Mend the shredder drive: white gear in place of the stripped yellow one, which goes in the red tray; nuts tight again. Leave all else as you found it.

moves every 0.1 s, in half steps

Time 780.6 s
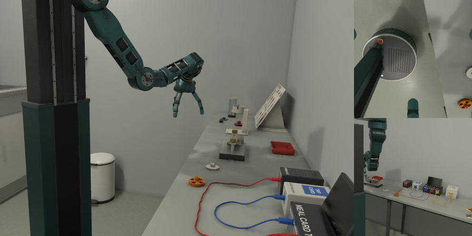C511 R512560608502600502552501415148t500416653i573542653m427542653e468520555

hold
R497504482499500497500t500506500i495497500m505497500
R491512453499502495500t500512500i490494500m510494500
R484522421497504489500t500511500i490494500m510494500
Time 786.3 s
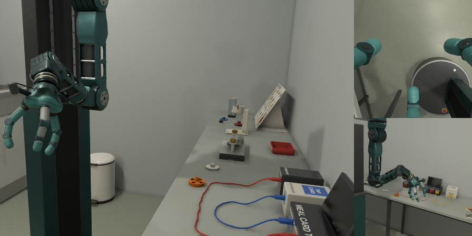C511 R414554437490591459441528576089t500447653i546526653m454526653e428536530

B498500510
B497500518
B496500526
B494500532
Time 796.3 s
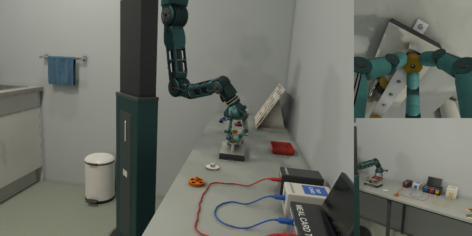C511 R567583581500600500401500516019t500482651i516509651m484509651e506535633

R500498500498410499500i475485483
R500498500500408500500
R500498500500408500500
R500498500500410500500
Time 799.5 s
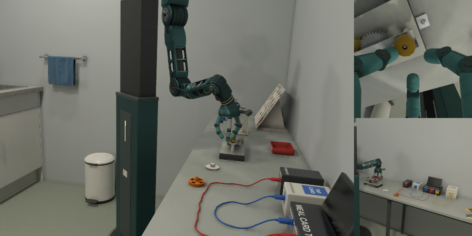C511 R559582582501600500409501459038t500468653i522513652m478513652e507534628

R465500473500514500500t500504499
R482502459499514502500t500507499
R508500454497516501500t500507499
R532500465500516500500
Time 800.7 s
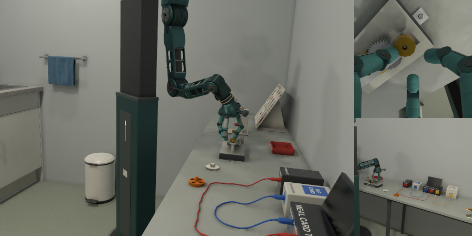C511 R560582584501600500400501490039t500468654i522513652m477513652e504536634

R458500485500514500500t500505499
R470500468499516502500t500507498
R496498459497516501500
R519500463500516500500
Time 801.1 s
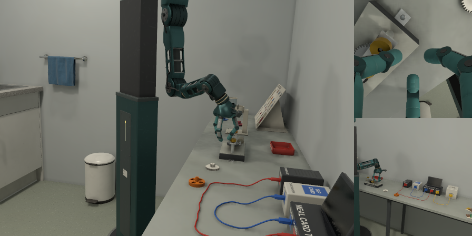C511 R556582579501600500400501501034t500476652i522513652m477513652e502536634

R536500477500516500500t500499500
R546500497499514502500t500497501
R541500517499514502500
R532500533500514500500t500495502
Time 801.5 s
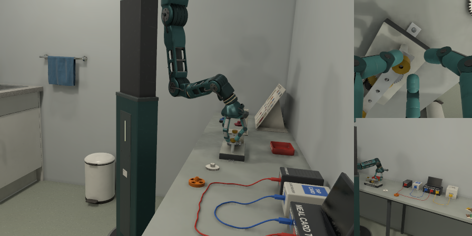C511 R564582579500600500401500513035t500475652i522513652m477513652e506535631

R509502540500514500500t500495502
R488500540500514500500
R470500531501514498500t500501500
R457500519500514500500
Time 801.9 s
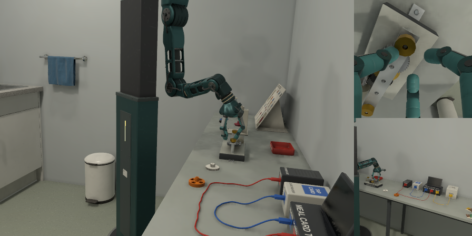C511 R562582586501600500403501523038t500469654i522513652m477513652e502536638

R454500499500514500500
R461502479499516502500t500506498
R482502459497516501500
R506500457500516500500
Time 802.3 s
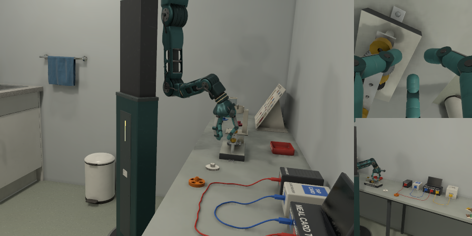C511 R556582582501600500406501534034t500476652i522513652m477513652e499536640

R528500468502516501500t500499500
R543500481499516502500t500497501
R547502502499522502500
R546504516500526500500t500495502
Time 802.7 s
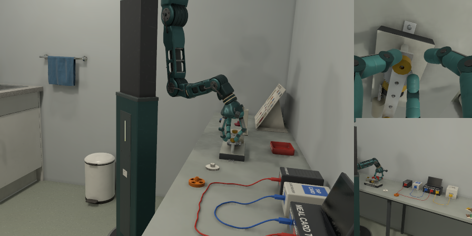C511 R564582580500600500412500548035t500474652i522513652m477513652e504536635

R528502512498518499500t500497501
Rt500499500
hold
R498500499t500501500
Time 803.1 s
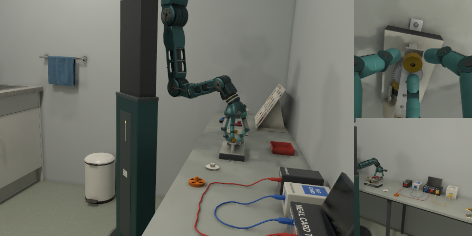C511 R567582580500600500415500552036t500473652i522513652m477513652e505536635

hold
hold
hold
R502502501
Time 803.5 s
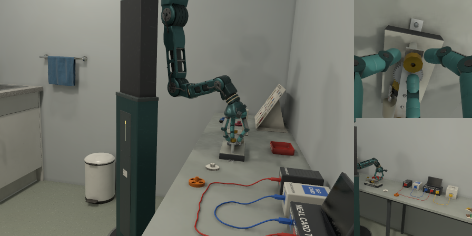C511 R567582581500600500415500552036t500473653i522513652m477513652e505536635

hold
hold
hold
R493498519500492500500
R485496538500486500500
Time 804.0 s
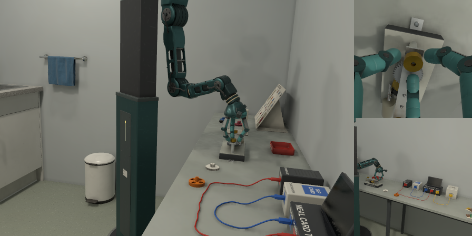C511 R567582582500600500414500550036t500473653i522513652m477513652e504536636

R472498539500490500500
R461500528
R454502508t500505498
R454502484t500507498
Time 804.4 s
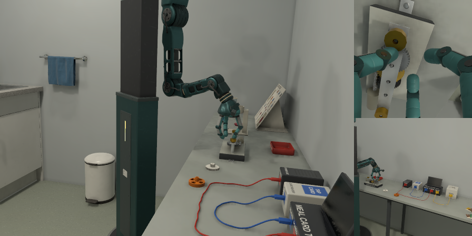C511 R560582589501600500411501546038t500469654i522513652m477513652e498536642

R469500461t500507498
R494498450
R522500459t500499500
R541500473
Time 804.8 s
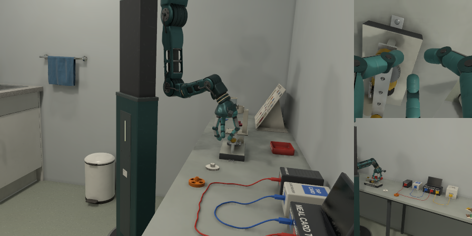C511 R558582580500600500411500546032t500478651i522513652m477513652e500536639

R549500496500500500500
R544500516t500494502
R522502534t500494502
R499500541
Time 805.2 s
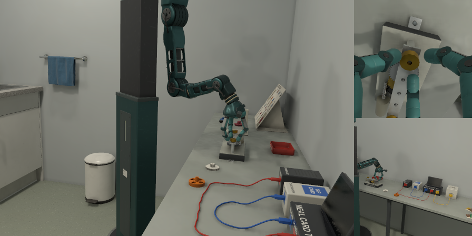C511 R566582582500600500411500546036t500473652i522513652m477513652e504536636

R476498537t500500501
R462500526t500502500
R455502506t500505499
R455502485t500507498
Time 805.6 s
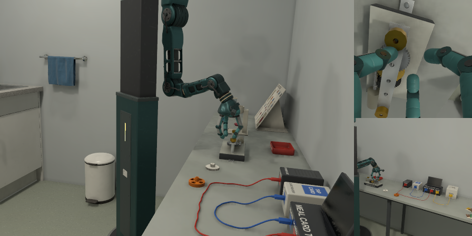C511 R560582589501600501411501546039t500469654i522513652m477513652e498536642

R469502461t500507498
R494500448
R521500457
R541500473t500497501
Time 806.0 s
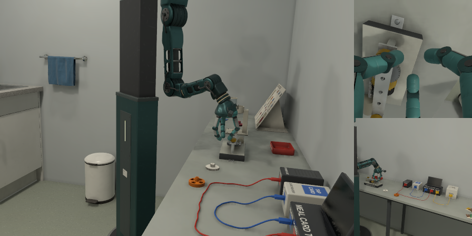C511 R558582580500600500411500546033t500478651i522513652m477513652e501536639

R548500498t500496501
R543498518t500493502
R524500535t500494502
R501502542t500497501
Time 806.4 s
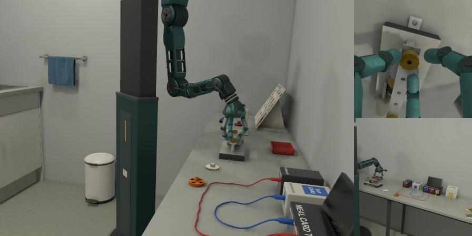C511 R566582582500600500411500547036t500473652i522513652m477513652e504536636

R477500535t500500501
R460500525t500502500
R455500506
R455502485t500507497
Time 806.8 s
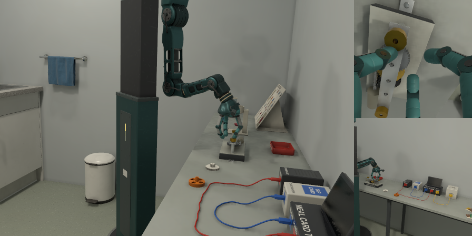C511 R560582589501600501411501546039t500469654i522513652m477513652e498536642

R469500461t500507497
R494498448t500503499
R521500457t500500501
R542500471
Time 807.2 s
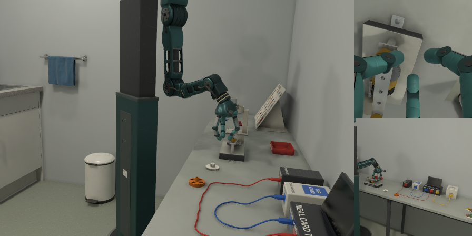C511 R558582580500600500411500546032t500478651i522513652m477513652e501536638

R548500498t500496501
R543500518t500493502
R524502535
R499500541t500497501
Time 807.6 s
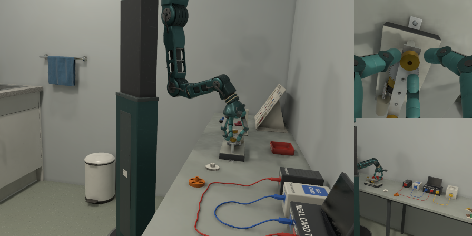C511 R566582582500600500411500547036t500473653i522513652m477513652e504536636

R476498537t500500501
R460500525t500502499
R455502506
R455502485t500507497
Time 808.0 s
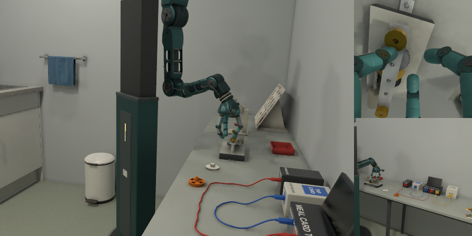C511 R560582589501600501411501546038t500469653i522513652m477513652e498536642

R469500461t500507498
R494500448
R523500458t500500501
R541500473t500497501
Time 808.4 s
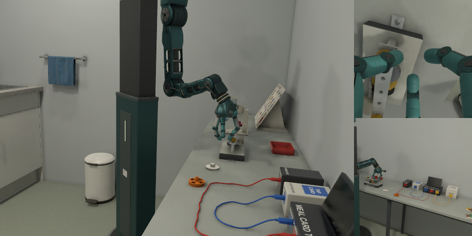C511 R558582580500600500411500546033t500477651i522513652m477513652e501536638

R549502496500508500500t500497501
R546504513500514500500t500497501
R526500511498510499500
R508500502498504499500
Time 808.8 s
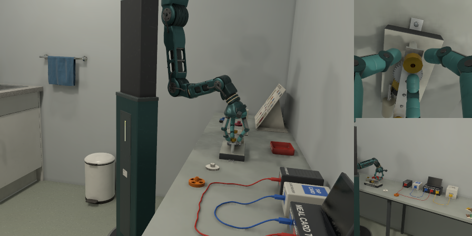C511 R567582581500600500415500552036t500474653i522513652m477513652e505536635

hold
hold
hold
hold
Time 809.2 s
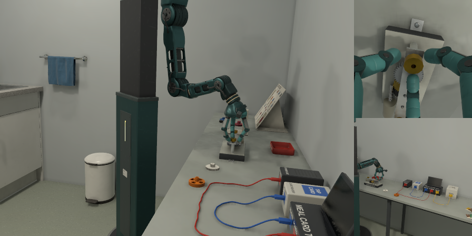C511 R567582580500600500415501552036t500473653i522513652m477513652e505536635

R499500502t500506500i496497500m504498500
R497500501500498500500t500511500i492495500m509495500
R497500501502496501500t500503499i496498499m503498499
R500500500t500508496i489494495m510494495
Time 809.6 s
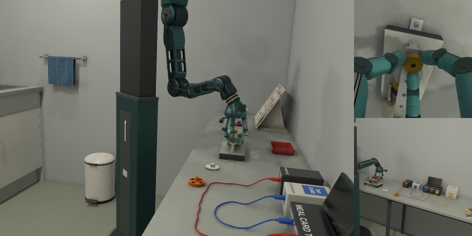C511 R567582581500600500414500551024t500480653i517510653m482511652e505536635

R502500501500498500500t500513494i484491492m515491492
R500500500498490499500t500514494i484491491m516491492
R500500500500452500500t500510496i488493494m512493495
R500498500500410500500
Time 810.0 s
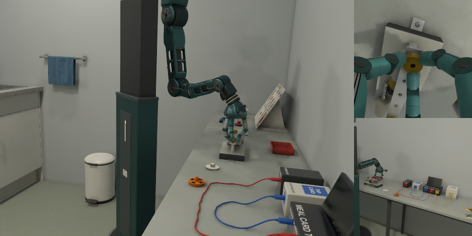C511 R567582581500600500407500537020t500482652i516509651m484510651e505535634

R500496500500392500500t500511495i487492493m513492494
R501496498500396500500t500512494i485491491m515491492
R501496498501434498500t500514493i483490490m516490490
Rt500515493i482489490m517489490
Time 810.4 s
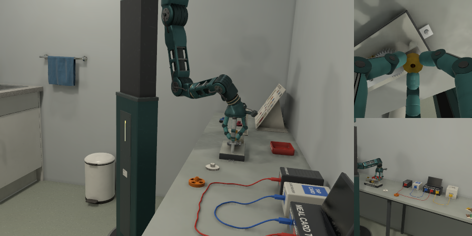C511 R567582581500600500405500470020t500482652i516509651m484509651e510534627

hold
hold
R500494500500538500500
R500488500499578502500
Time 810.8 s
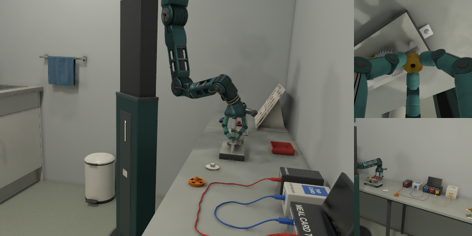C511 R567581581500600500402500479020t500482652i516509652m484509651e509534628

R499482502500592500500
R497480501498586499500
R475484499500558500500
R446492496500528500500
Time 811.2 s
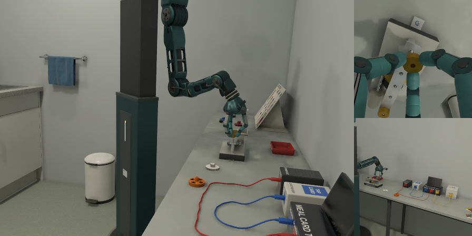C511 R565577581500600500407500537020t500482652i516509652m484509651e505536634

R416504493500516500500i482488489m517489490
R397518493500516500500
R407548497500514500500i482488489m517489490
R425576498500510500500i482488489m517489490
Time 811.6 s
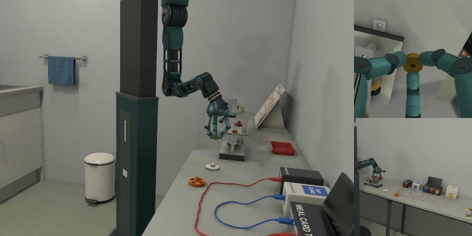C511 R545582579501600500412501548020t500482652i516509651m484509651e496536644

R448590497500506500500i482488489m517489490
R467590497i482488489m517489490
R480568498499502502500t500514493i482488489m517489490
R491544499i482488489m517489490
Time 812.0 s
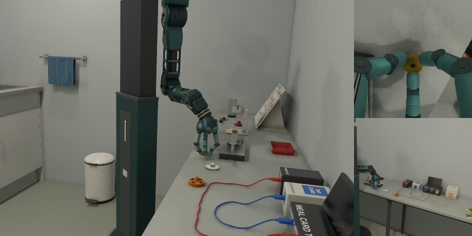C511 R537600579501600500414501551020t500482652i516509651m484509651e495536648

R497520501i482488489m517489490
Ri483488489m517489490
Ri483488489m517489490
Ri483488489m517489490
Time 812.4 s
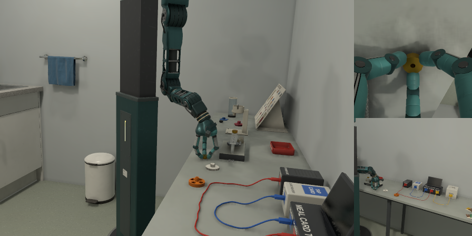C511 R537603579501600500414501551020t500482652i516509651m484509651e495536648

Rt500511495i487491493m513491493
Rt500504499i495497498m504497498
Rt500499500i501500500m499500500
R500498500t500499500
R500496500t500498500i501501500m499501500
R502478501t500498500i502501500m498501500
